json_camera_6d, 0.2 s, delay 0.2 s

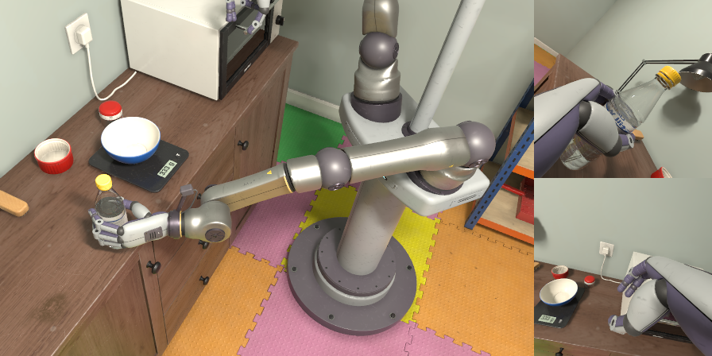R -63 -381 1209, -39 78 50, -79 -56 25, 45, tips 17 20 137, 25 81 138, 5 81 137, -11 30 87. L -364 68 1098, -85 -41 33, 52 -57 64, 30, tips 16 -28 135, 25 -76 137, 6 -72 137, -14 -76 133. Camera 997, 9 -66 -75
{"right": {"position": [-0.063, -0.381, 1.209], "rotation": [-0.469, 0.297, -0.832, -0.793, -0.555, 0.250], "gripper": 0.045, "thumb": [0.017, 0.020, 0.137], "index": [0.025, 0.081, 0.138], "middle": [0.005, 0.081, 0.137], "ring": [-0.011, 0.030, 0.087]}, "left": {"position": [-0.364, 0.068, 1.098], "rotation": [0.073, -0.714, -0.696, 0.516, -0.570, 0.639], "gripper": 0.030, "thumb": [0.016, -0.028, 0.135], "index": [0.025, -0.076, 0.137], "middle": [0.006, -0.072, 0.137], "ring": [-0.014, -0.076, 0.133]}}

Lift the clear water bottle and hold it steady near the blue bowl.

{"right": {"position": [-0.081, -0.350, 1.191], "rotation": [-0.551, 0.362, -0.752, -0.777, -0.553, 0.302], "gripper": 0.050, "thumb": [0.016, 0.019, 0.137], "index": [0.026, 0.085, 0.138], "middle": [0.005, 0.085, 0.138], "ring": [-0.011, 0.031, 0.089]}, "left": {"position": [-0.337, 0.016, 1.103], "rotation": [0.074, -0.712, -0.698, 0.472, -0.592, 0.654], "gripper": 0.015, "thumb": [0.019, -0.053, 0.128], "index": [0.024, -0.062, 0.133], "middle": [0.005, -0.064, 0.133], "ring": [-0.014, -0.071, 0.132]}}
